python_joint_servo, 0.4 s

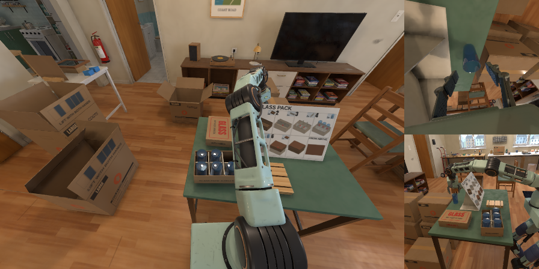R joints -3 66 -47 46 20 62 -128, 716 -290 146, 12 -45 -89, 97 26 0, 80. Torso joints 308. Base. Camera 1 133 666, 70 -2 -72, -3 -100 0
arm.servo_j([-0.045, 1.149, -0.818, 0.810, 0.356, 1.080, -2.226])
arm.gripper.move(0.080)
torso.move(0.308)
base.move(0.000, 0.000, 0.000)

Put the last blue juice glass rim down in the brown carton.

arm.servo_j([-0.029, 1.205, -0.789, 0.835, 0.360, 0.990, -2.213])
arm.gripper.move(0.070)
